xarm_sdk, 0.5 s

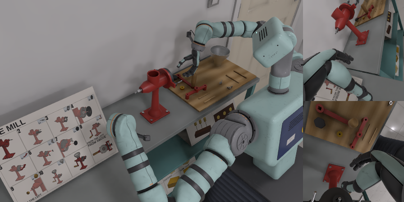R 513 18 1007, 25 82 -51, -43 -38 -82, 40, tips 13 14 104, 20 67 105, 5 66 105. L 336 446 983, 0 0 -100, -77 64 0, 81, tips 13 10 103, 18 -89 104, 3 -89 105. Base. Camera -236 818 1779, 58 -47 -67, -63 -77 0
right.set_servo_cartesian([512.6, 17.8, 1007.4, -121.8, 15.0, -26.1])
right.set_gripper_position(418)
right.move_thumb(12.9, 14.3, 104.4)
right.move_index(19.6, 66.6, 105.4)
right.move_middle(5.4, 66.5, 105.2)
left.set_servo_cartesian([335.9, 445.7, 983.5, -179.8, -0.2, -129.9])
left.set_gripper_position(850)
left.move_thumb(12.7, 10.3, 103.3)
left.move_index(17.8, -89.0, 104.3)
left.move_middle(3.5, -89.5, 105.3)
base.move(0.0, 0.0, 0.0)

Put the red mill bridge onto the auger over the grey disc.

right.set_servo_cartesian([503.8, -1.4, 985.1, -139.6, 15.9, -42.7])
right.set_gripper_position(404)
right.move_thumb(13.1, 13.8, 104.2)
right.move_index(19.5, 64.8, 105.3)
right.move_middle(5.4, 64.1, 105.2)
left.set_servo_cartesian([335.9, 445.8, 983.4, -179.8, -0.2, -129.9])
base.move(-0.1, 0.2, 0.0)
